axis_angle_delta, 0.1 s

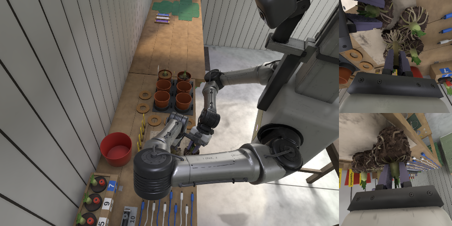R 304 115 103, 16 58 -80, -97 26 0, 20. L 383 160 146, -1 -1 -100, 17 99 -1, 13. Base. Camera 243 640 956, 23 -61 -76, -91 -41 6

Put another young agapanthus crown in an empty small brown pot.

right position: -0.8 -0.9 1.2; rotation: 0.76 -0.35 0.55 0.1; gripper: 1.8
left position: 0.1 0.0 0.3; rotation: 0.90 -0.44 -0.02 0.5; gripper: 0.0
base: 0.0 0.0 0.0
